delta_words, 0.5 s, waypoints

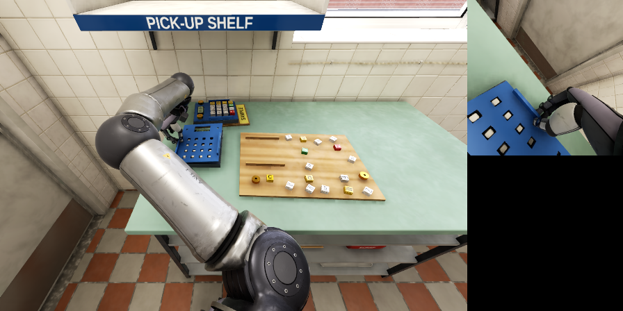R -199 419 502, 25 97 1, -97 25 -1, 2, tips 12 30 104, 19 44 105, 5 43 104, -8 37 46. Base. Head -67 45. Camera 464, 0 70 71, 100 0 0

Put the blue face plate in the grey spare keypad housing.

R right 1 down 7 away 1 tipnear 1 open 20t501491500i500511500m500513501r500498504 B500500500
